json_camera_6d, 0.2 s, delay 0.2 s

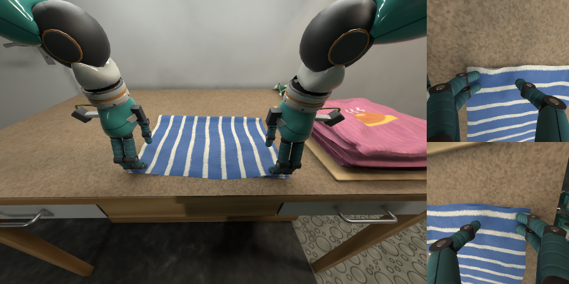R 147 30 347, 1 65 76, 0 76 -65, 60, tips 0 -39 146, 12 38 147, -12 38 147. L -177 22 359, 0 65 76, 0 -76 65, 60, tips 0 39 146, 12 -39 146, -12 -37 147. Base. Head 0 37. Camera 1060, 0 -80 -60
{"right": {"position": [0.147, 0.030, 0.347], "rotation": [1.000, -0.005, -0.006, 0.000, 0.758, -0.652], "gripper": 0.060, "thumb": [0.000, -0.039, 0.146], "index": [0.012, 0.038, 0.147], "middle": [-0.012, 0.038, 0.147]}, "left": {"position": [-0.177, 0.022, 0.359], "rotation": [-1.000, -0.005, -0.001, 0.003, -0.757, 0.653], "gripper": 0.060, "thumb": [0.000, 0.039, 0.146], "index": [0.012, -0.039, 0.146], "middle": [-0.012, -0.037, 0.147]}, "base": [0.000, 0.000, 0.000], "head": [0.001, 0.648]}

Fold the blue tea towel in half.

{"right": {"position": [0.147, 0.037, 0.344], "rotation": [1.000, -0.006, -0.006, 0.001, 0.757, -0.653], "gripper": 0.064, "thumb": [0.000, -0.039, 0.146], "index": [0.012, 0.043, 0.147], "middle": [-0.012, 0.042, 0.147]}, "left": {"position": [-0.177, 0.028, 0.355], "rotation": [-1.000, -0.005, -0.002, 0.003, -0.756, 0.655], "gripper": 0.064, "thumb": [0.000, 0.039, 0.146], "index": [0.012, -0.042, 0.147], "middle": [-0.012, -0.041, 0.147]}, "base": [0.000, 0.000, 0.000], "head": [0.001, 0.647]}
